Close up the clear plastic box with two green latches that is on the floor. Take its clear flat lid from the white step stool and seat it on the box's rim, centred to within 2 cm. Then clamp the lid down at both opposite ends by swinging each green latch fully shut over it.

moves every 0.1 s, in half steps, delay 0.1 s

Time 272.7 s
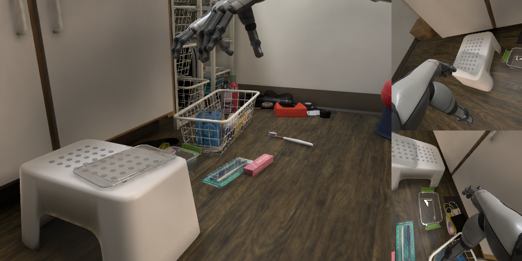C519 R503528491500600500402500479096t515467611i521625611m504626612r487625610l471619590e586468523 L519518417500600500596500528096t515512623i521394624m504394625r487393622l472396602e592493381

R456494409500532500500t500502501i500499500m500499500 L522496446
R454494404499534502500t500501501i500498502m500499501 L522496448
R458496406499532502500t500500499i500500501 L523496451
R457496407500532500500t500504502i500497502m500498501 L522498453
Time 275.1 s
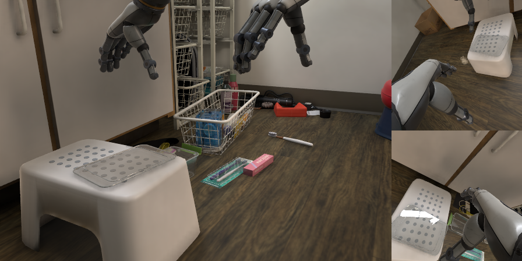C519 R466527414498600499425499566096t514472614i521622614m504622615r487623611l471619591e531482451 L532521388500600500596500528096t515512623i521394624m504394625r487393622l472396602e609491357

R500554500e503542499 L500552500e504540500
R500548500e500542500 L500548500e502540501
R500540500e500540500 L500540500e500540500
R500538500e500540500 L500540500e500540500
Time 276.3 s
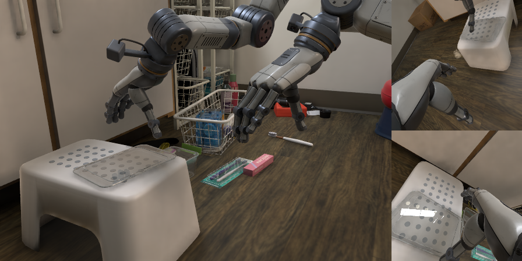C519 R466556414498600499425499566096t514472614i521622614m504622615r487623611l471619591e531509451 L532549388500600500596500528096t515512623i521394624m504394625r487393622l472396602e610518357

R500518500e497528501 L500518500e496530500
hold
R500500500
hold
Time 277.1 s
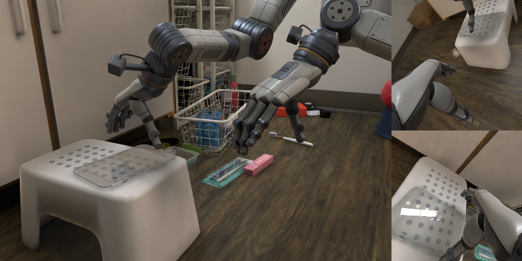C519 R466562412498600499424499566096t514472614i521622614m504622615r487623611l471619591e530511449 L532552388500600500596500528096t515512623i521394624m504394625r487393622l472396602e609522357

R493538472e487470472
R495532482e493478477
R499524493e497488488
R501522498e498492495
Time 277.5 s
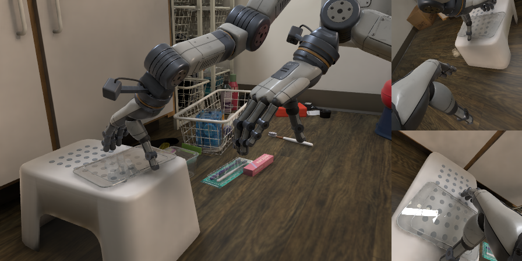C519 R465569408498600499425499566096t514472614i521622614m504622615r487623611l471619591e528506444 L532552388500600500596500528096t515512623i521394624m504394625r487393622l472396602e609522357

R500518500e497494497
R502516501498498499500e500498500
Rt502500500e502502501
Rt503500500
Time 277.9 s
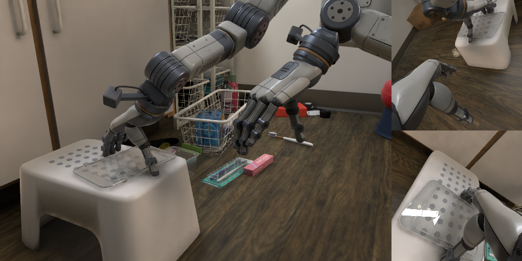C519 R464571407497600499424498565096t513471613i521622614m503624614r487623611l471619591e527505443 L532552388500600500596500528096t515512623i521394624m504394625r487393622l472396602e609522357

Rm502498502
Rt503504503i500495504m502494505r500495504l501496504
R503508503t502506504m501488509r500490508l501491508
R503506503t502510506i500494504r500493505l500496504
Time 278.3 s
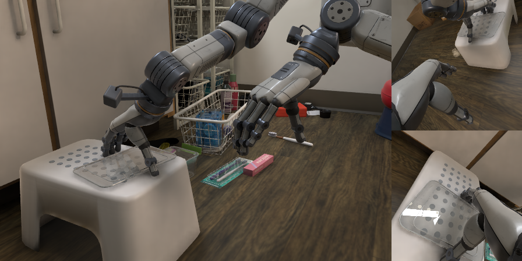C519 R464570407496600499424498565096t514472614i521619617m503623616r487619615l472615594e527505443 L532552388500600500596500528096t515512623i521394624m504394625r487393622l472396602e609522357

R504508502i500493504m501493504r500494503l500495504
R505510503i500498501m502495501r500497501e493500506
Rt500502501i500497501m501493502e491500509
Rt500504501i500496502m501492503
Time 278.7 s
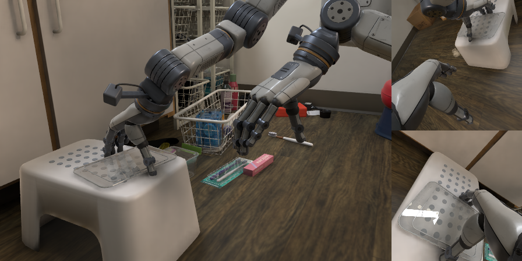C519 R464570407497600499424498565096t515475616i521615619m503621618r487613618l472610598e526505444 L532552388500600500596500528096t515512623i521394624m504394625r487393622l472396602e609522357

R504510502t500505502i500495503m501491504
Rt500505501i500495502
Rt500505502i500495502m501491504e497498503
Ri500495502r500494504l500494504
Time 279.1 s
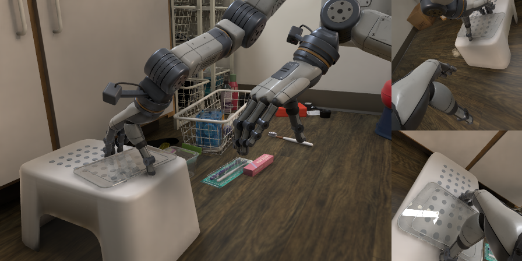C519 R464569407496600499424498565096t515479618i521612620m503619619r487612618l472610598e525504445 L532552388500600500596500528096t515512623i521394624m504394625r487393622l472396602e609522357

hold
hold
Rt500505502m500492503r500498501
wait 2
R505502503t500506502i500495502m500492503r500497501l500499501
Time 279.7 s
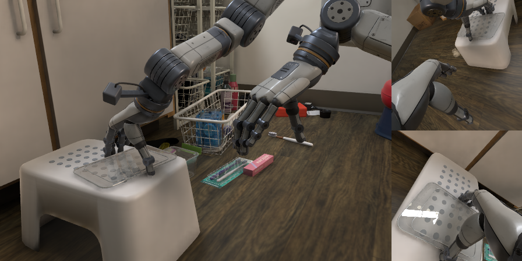C519 R464569407496600499424498565096t515479618i521611621m503618620r487611620l472604602e525504445 L532552388500600500596500528096t515512623i521394624m504394625r487393622l472396602e609522357

R506490507e490506522
R505472518e480504544
R504458535t499503501e473504564
R505462560t498502501i500495502e479512585
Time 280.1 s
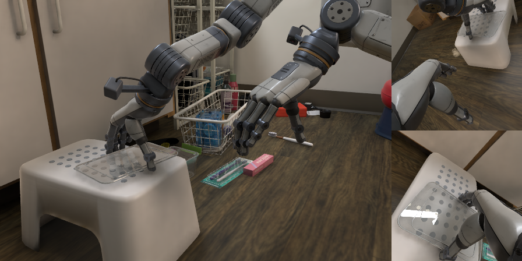C519 R465565410497600498424499565096t516480619i521611621m504612623r487611620l472603603e522505454 L532552388500600500596500528096t515512623i521394624m504394625r487393622l472396602e609522357

R508474583t498502500e489518601
R509486599t498502500i500496501m501499500e503522607
R510494604500498500500t498501500i500497501
R507500609
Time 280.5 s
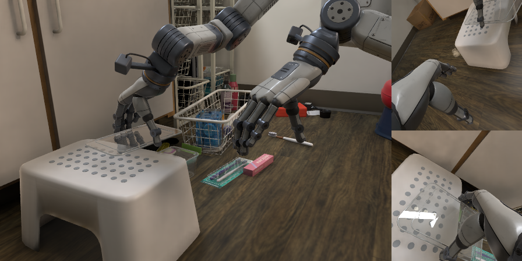C519 R467560428497600498424499565096t515479618i521611621m504611623r487610621l472603603e522509476 L532552388500600500596500528096t515512623i521394624m504394625r487393622l472396602e609522357

R507500609501498498500t499505502i500496502m500499500
R508500607501498498500t500507503m500498501r501498500
R508500607500498500500t500505502
R508500607500498500500t500503501
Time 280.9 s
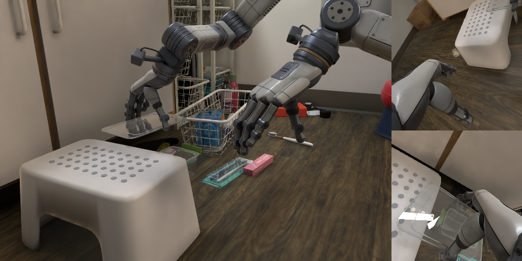C519 R468560449498600498423500563096t515480619i521611622m504611623r487610620l472603603e526509492 L532552388500600500596500528096t515512623i521394624m504394625r487393622l472396602e609522357

R509502605t499501500r500499500e530468589
R508518598502498501500t499500499i500497501m500499500e529466575
R506536582502498501500
R504564548i500498501
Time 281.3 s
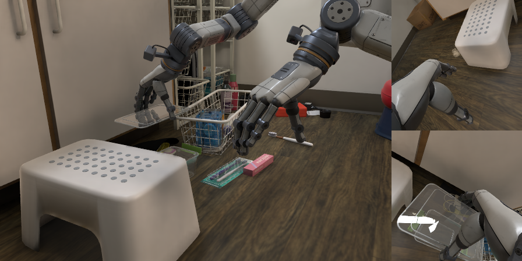C519 R470563473497600498421499562096t515478618i521611622m504611623r488611620l472603603e534502513 L532552388500600500596500528096t515512623i521394624m504394625r487393622l472396602e609522357

R502586521t499503501
R501596503t499503501i500497501m500498500
R502592501500500500500
R503578499
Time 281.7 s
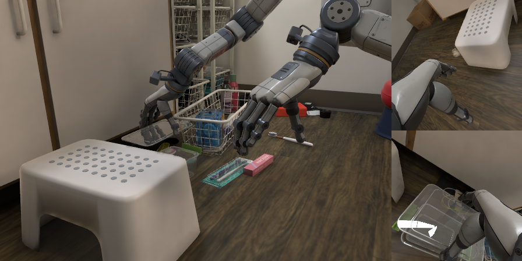C519 R471581478498600498421499562096t515479618i521611622m504611623r488611620l472603603e536509508 L532552388501600500596500528096t515512623i521394624m504394625r487393622l472396602e609522357

R501556498
R501530498t500505502i500496501m500498501
hold
Rt500505502i500496502
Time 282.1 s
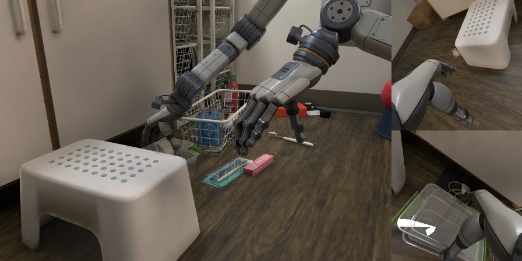C519 R471591478498600498421499562096t515479618i521611621m504611623r488611620l472603603e537512505 L532552388501600500596500528096t515512623i521394624m504394625r487393622l472396602e609522357

Ri500495502m500497501
R502502501
R513512506497498501500t499502500i500496501r500499500
R524524509497496503500t499501500m500498500
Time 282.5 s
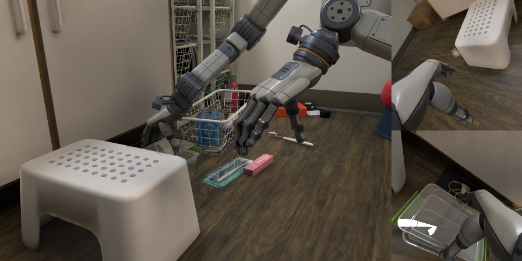C519 R471592478498600498421499562096t515480619i521611621m504611623r488611619l472603603e538512505 L532552388500600500596500528096t515512623i521394624m504394625r487393622l472396602e609522357

R523524508497496503500t499500500i500497501e511500514
R514520504497498503500t499503501
R505518504t499505502i499496502m500498501
R502518501t499506502
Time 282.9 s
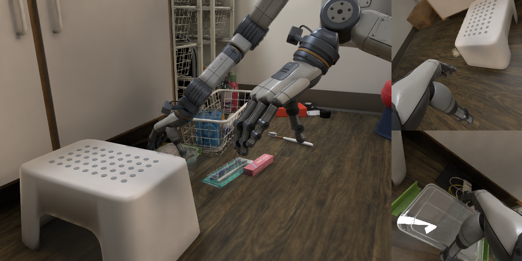C519 R475596479496600496420499560096t515479618i521611621m504611623r488611619l472603603e540512507 L532553388501600500596500528096t515512623i521394624m504394625r487393622l472396602e609522357

Rt499505502m500497501
Rt499502501r499500500
Rt499501500i500496501m500498500
Rt499500499
Rt498500500i500498501m500499500r501500500
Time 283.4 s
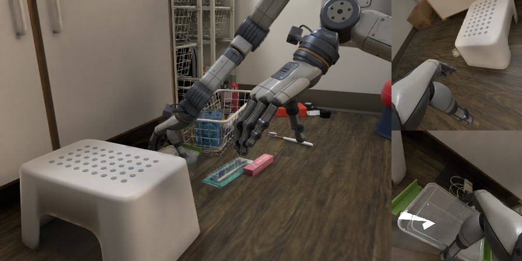C519 R475598479495600496420499560096t515479618i520611621m504611623r487612619l472603603e540513506 L532552388500600500596500528096t515512623i521394624m504394625r487393622l472396602e609522357

R503504499t500501500i500500501
Rt501500500i500501499m500501499r500501499l500501500
Rt498498499i500503498m500504498r500503498l500503498
Rt503495498i500504497m500505497r499506496l500504497
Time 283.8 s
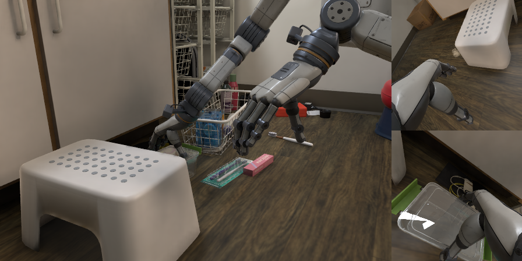C519 R475598479496600496420499560096t515478618i521613620m504613622r487613618l472603603e540513506 L532552388500600500596500528096t515512623i521394624m504394625r487393622l472396602e609522357

Rt502493496i500509493m500508495r500508495l499514489
Rt498497497i500506495
Rt498500499i500503497l499511491
Rt499501500
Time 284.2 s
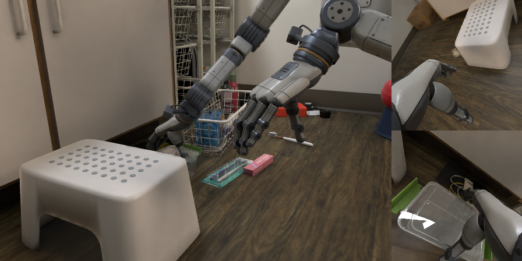C519 R475598479496600495420499560096t515473614i521621615m504620617r487620613l472613596e540513506 L532552388500600500596500528096t515512623i521394624m504394625r487393622l472396602e609522357

Ri500499501
R500496500t501500500
R500484500
R500470500
R499466502
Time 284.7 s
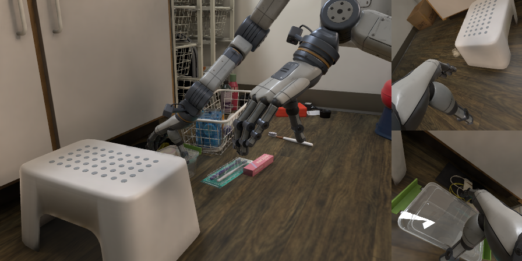C519 R475597479496600495420499560096t515473615i521620615m504621617r487621613l472615594e540512506 L532552388500600500596500528096t515512623i521394624m504394625r487393622l472396602e609522357

R500470500
R500482500
hold
hold
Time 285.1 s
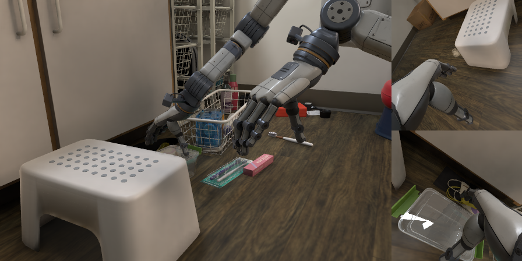C519 R476591479496600495420499560096t515473615i521620615m504621617r487621613l472615594e540510510 L532552388500600500596500528096t515512623i521394624m504394625r487393622l472396602e609522357

hold
Rm500499500
Rt500503503i499496503m500483503r500492503l500501499
Rt502507505i496491506m500446493r500459503l501481510
Rt500512507i495488507m501432472r502427479l504445507
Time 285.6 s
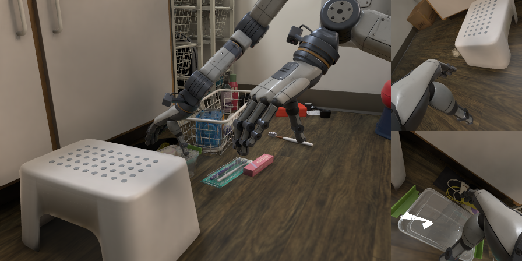C519 R475591479496600495420499560096t516476617i519616618m504598619r487607617l472611597e540510510 L532552388500600500596500528096t515512623i521394624m504394625r487393622l472396602e609522357

Rt501511506i496489506m502446458r502433454l506428480
Rm502475465r505463456l506447455
Rt499504501i499497501r502492476l505478461
Rl501498481
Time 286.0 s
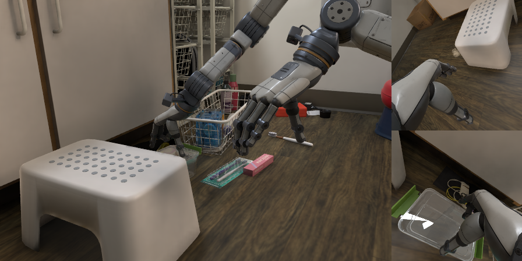C519 R475591479496600496420499560072t516487623i515604624m506544576r490540572l478538565e540510510 L532552388500600500596500528096t515512623i521394624m504394625r487393622l472396602e609522357

Rt499501500r500500494l501501494
Rm500500499
Rr500500498
Rr500500499
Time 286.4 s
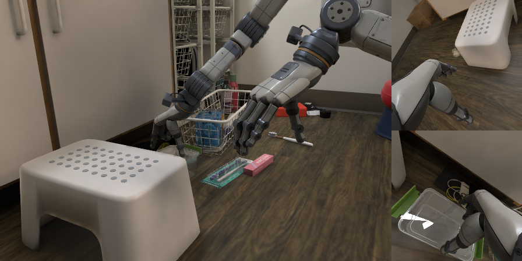C519 R475591479496600495420499560071t515488623i515603624m506544574r490540566l479539559e540510510 L532552388500600500596500528096t515512623i521394624m504394625r487393622l472396602e609522357

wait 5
R505500503506486501500
R513498506514472504500
R516498508515466505500
R517500506515466505500
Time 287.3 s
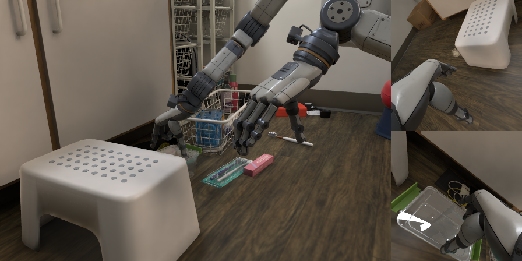C519 R477590480494600501413494549071t515488623i515604624m506544574r490540566l479539559e541509513 L532552388500600500596500528096t515512623i521394624m504394625r487393622l472396602e609522357

R517500506515466505500
R517500506515468505500
R518500508515468505500e502484519
R518500508516466503500
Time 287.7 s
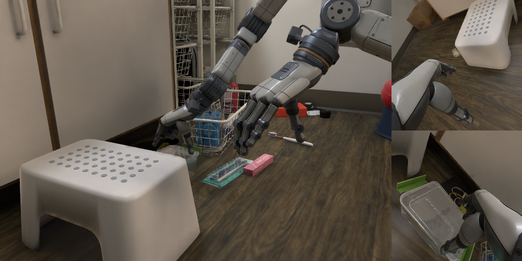C519 R481590482489599511404487525071t515488623i515604624m506544574r490540566l479539559e543506517 L532552388500600500596500528096t515512623i521394624m504394625r487393622l472396602e609522357

R515498507515466505500
R517500506515468505500
R519500507515468505500
R518500508514468502500
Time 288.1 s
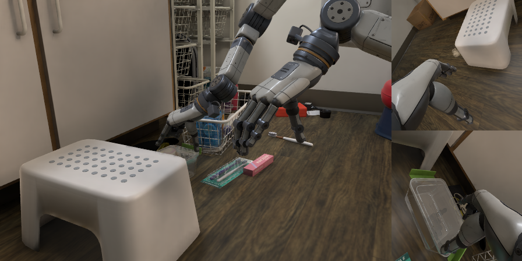C519 R484590484482596519402482498071t515488623i515604624m506544574r490540566l479539559e545503520 L532552388500600500596500528096t515512623i521394624m504394625r487393622l472396602e609522357

R518500508514468502500
R516500508515468505500
R518500508515466505500
R518500508515466505500
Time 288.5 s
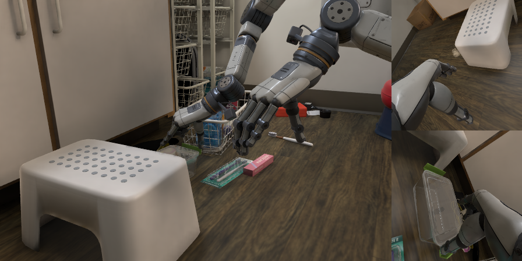C519 R488590486473593525406481472071t515488623i515604624m506544574r490540566l479539559e546500524 L532552388500600500596500528096t515512623i521394624m504394625r487393622l472396602e609522357

R516500508515468505500
R518502508515468505500
R514506513514468504500
R509514513514470504500
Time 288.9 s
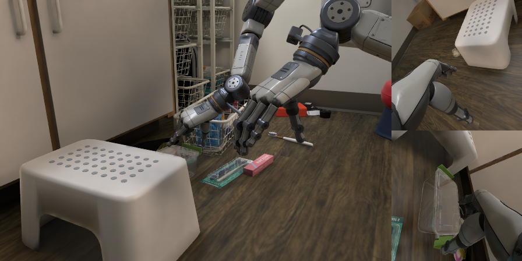C519 R491590487465589527415481451071t515488623i515604624m506544574r490540566l479539559e547498525 L532552388500600500596500528096t515512623i521394624m504394625r487393622l472396602e609522357

R499526513508484502500
R491536511
R488534508502500496500
R489526504505500494500
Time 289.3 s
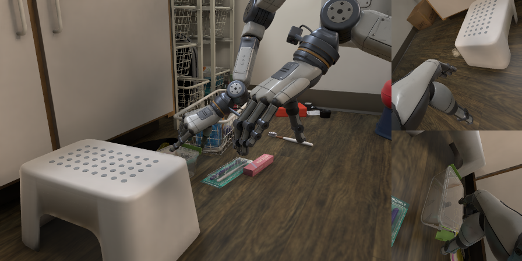C519 R490596490460587528423484438071t515488623i515604624m506544574r490540566l479539559e548501524 L532552388501600500596500528096t515512623i521394624m504394625r487393622l472396602e609522357

hold
hold
Ri502500500
R502506501i503500500
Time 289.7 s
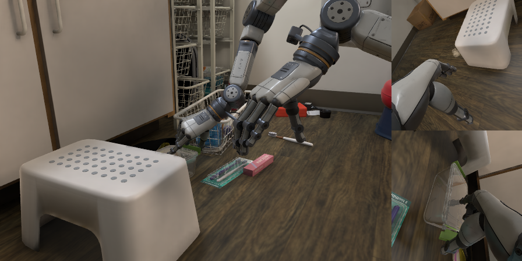C519 R489598490461587529423486438071t515488623i513605624m506544574r490540566l479539559e547502523 L532552388500600500596500528096t515512623i521394624m504394625r487393622l472396602e609522357

hold
Ri504501500
hold
hold
hold
Ri504502500
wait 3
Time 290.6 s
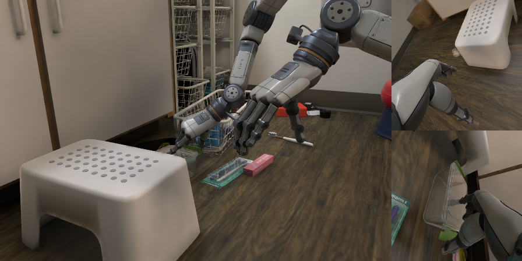C519 R489598491461587529423486438072t515488623i515607623m506544574r490540566l479539559e547502523 L532552388500600500596500528096t515512623i521394624m504394625r487393622l472396602e609522357

hold
Ri504498501
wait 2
Rt500502501i503495502
R500504496503502495500t500518501i500480502
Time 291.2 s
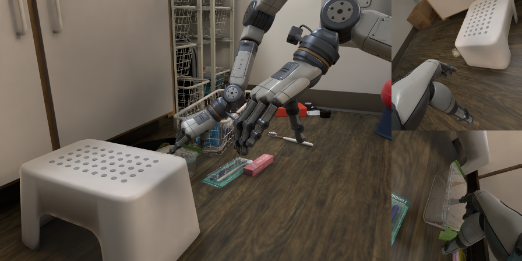C519 R489598491461587529423486438072t515488623i515607623m506544574r490540566l479539559e547502523 L532552388500600500596500528096t515512623i521394624m504394625r487393622l472396602e609522357

R495502491506506492500t500517501
R493500490510506487500t500502501i500482502e477494494
R495498491512506484500t502503501i502494502
R493498490511508481500t502508502i503491503m500500498r500500498l500500499
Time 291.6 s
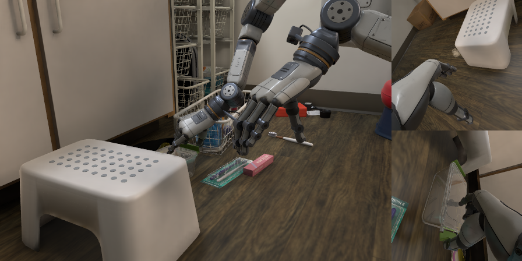C519 R488596489464587533421491440060t513496624i512597624m506544574r490540566l479539559e545501522 L532552388500600500596500528096t515512623i521394624m504394625r487393622l472396602e609522357

R495500491511510481500t502516502i503488503m500500497r500500497l500500497
R494502489509510486500t502515501i503488502m500500497r500500497
R496506489505508489500t502506501i503496501m500500497r500500497l500500497
R499510493502508492500t502504500i503497500m500500497r500500497l500500498
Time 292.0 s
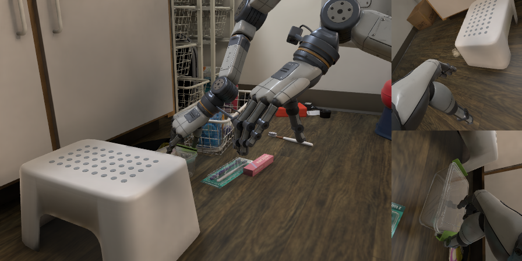C519 R486594487475588541417502445046t514505625i513588626m506544571r490540563l479539557e540500520 L532552388500600500596500528096t515512623i521394624m504394625r487393622l472396602e609522357

R501512494499506497500t501504500i502496500m500500497r500500497l500501498
R503512495498506499500t501506500i502496500m500500497l500501498
R504512495498504499500t502509500i502494500m500500497r500501498
R503512497t503511500i503493500m500500497r500501498l500501498
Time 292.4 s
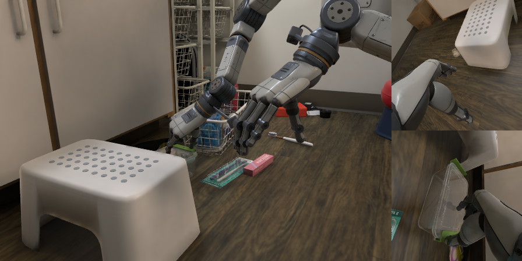C519 R485594486477588541414502448044t512505625i513584626m506544568r490540560l479540554e540501520 L532552388500600500596500528096t515512623i521394624m504394625r487393622l472396602e609522357

Rt504512500i503492500m500500497r500501498
Rt504513500i503492500m500501498r500501498l500501498
Rm500501498
Rr499501498
hold
Rr499501499
Rr500501499
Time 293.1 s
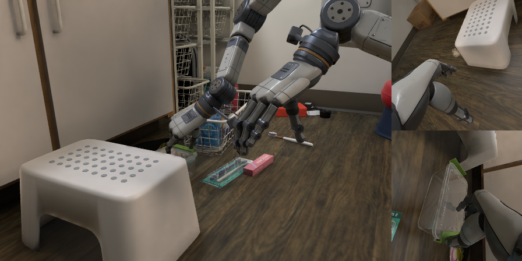C519 R485594486476588541414501449044t512505625i513581626m506545563r490542556l478542551e540501519 L532552388500600500596500528096t515512623i521394624m504394625r487393622l472396602e609522357

R506504496t503511500i502495500r500501500
R503484495t503502501i502505501m500499503r500499502l501499502
R491470485498500495500t502487500i501516501m500500506r500498507l500499503
R466474464498498490500t501477498i500526498m500499510r500498508l500498505
R451488444497498488500m500499508
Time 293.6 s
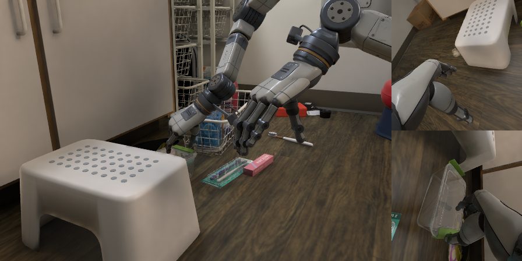C519 R484590483479589540414503449053t515500626i515592627m506544567r490541561l478541554e538499519 L532552388500600500596500528096t515512623i521394624m504394625r487393622l472396602e609522357

R442496434496496485500r500500504l500500502
R441498431494496484500m500500502l501500502
R440496430494496484500e445502437
R444498435495498487500
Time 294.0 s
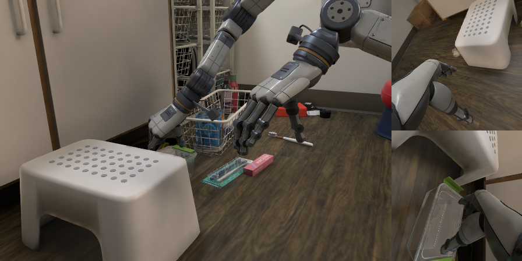C519 R473589471487592538416510446070t515488623i515604624m506543574r490540566l478540557e530501511 L532552388500600500596500528096t515512623i521394624m504394625r487393622l472396602e609522357

R449504443494498489500l500500502
R464514459496498489500
R484526482498498495500
R500534500
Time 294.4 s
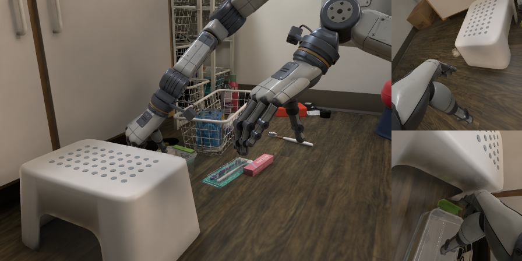C519 R462591459495594535419516444071t515488623i515604624m506543574r490540566l478539559e521502496 L532552388500600500596500528096t515512623i521394624m504394625r487393622l472396602e609522357

R507530508
R507522508499500502500
R505518509497502505500
R504514506495502506500
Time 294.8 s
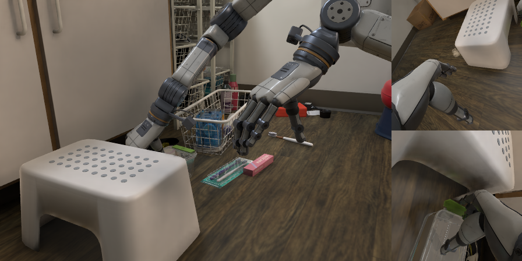C519 R463597459495594534419516444071t515488623i515604624m506543574r490540566l478539560e522505495 L532552388500600500596500528096t515512623i521394624m504394625r487393622l472396602e609522357

hold
hold
Rt503502501
Rt503503501
R504506506499502502500t502511502i500491501
